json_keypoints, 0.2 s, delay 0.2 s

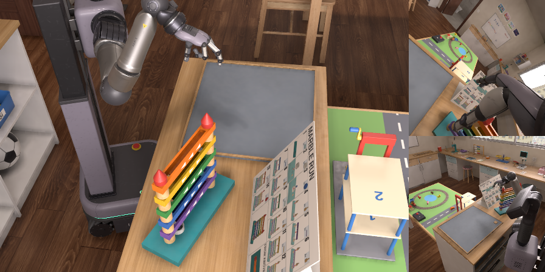R 329 -484 1190, 12 -6 -99, 86 -50 13, 81, tips 13 -10 103, 20 89 104, 5 89 105, -9 34 56. Base. Camera 166 -1529 1961, 10 70 -71, 98 -18 -3
{"arm": {"points": [314.8, -476.6, 1309.3, 285.6, -459.3, 1183.7, 371.8, -509.4, 1197.0], "thumb": [12.6, -10.4, 103.3], "index": [20.1, 89.2, 104.3], "middle": [4.9, 89.1, 105.1], "ring": [-8.6, 33.7, 55.7]}, "base": [0.0, 0.0, 0.000]}

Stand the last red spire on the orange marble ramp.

{"done": true}
